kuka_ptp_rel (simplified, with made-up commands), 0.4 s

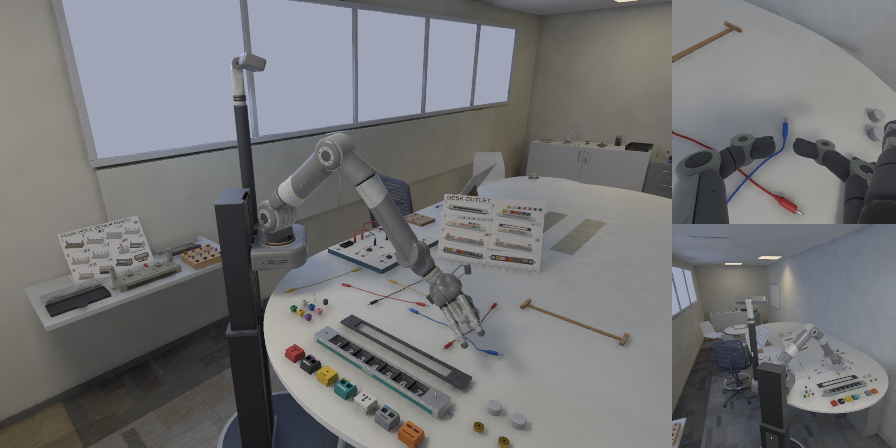R joints 43 42 7 102 -1 -15 80, 670 -448 91, 63 -40 -66, -42 -90 14, 20, tips 0 -23 157, 30 125 157, 0 21 160, -30 122 159. Torso joints 973. Base. Camera 197 -1453 798, 5 94 -35, 100 -7 -2

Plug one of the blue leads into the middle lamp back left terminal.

PTP_REL {A1 2.51, A2 4.49, A3 1.56, A4 -3.11, A5 -1.13, A6 -1.55, A7 0.49}
GRIP(20.0)
